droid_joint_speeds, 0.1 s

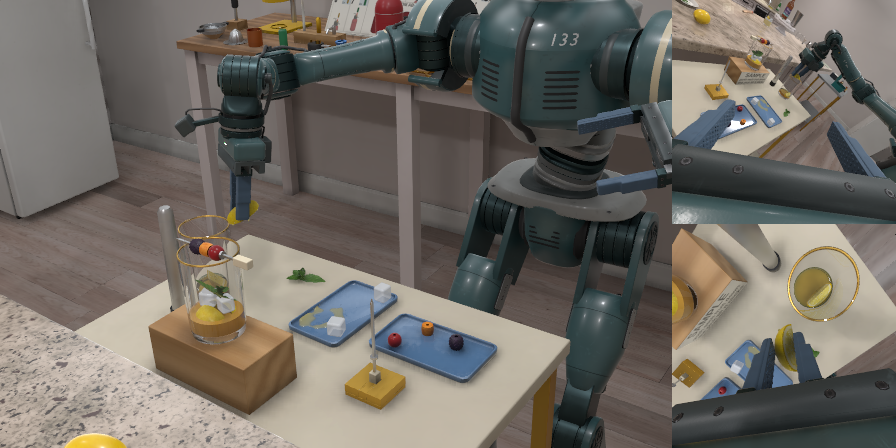R joints 80 44 -67 84 -105 100 68, 556 -272 169, 15 -3 -99, -51 -86 -6, 23. L joints 0 31 36 143 -79 80 1, 338 209 279, 53 -82 -20, -74 -57 37, 110. Torso joints 392. Base. Camera 1349 583 695, -69 -57 -44, -62 78 -6

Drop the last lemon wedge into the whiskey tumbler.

[0.22, -0.03, 0.04, -0.79, 0.12, 0.30, -0.18, 0.81, 0.00, 0.00, 0.00, 0.00, 0.00, 0.00, 0.00, 0.00, 0.000, 0.000, 0.000, 0.00]
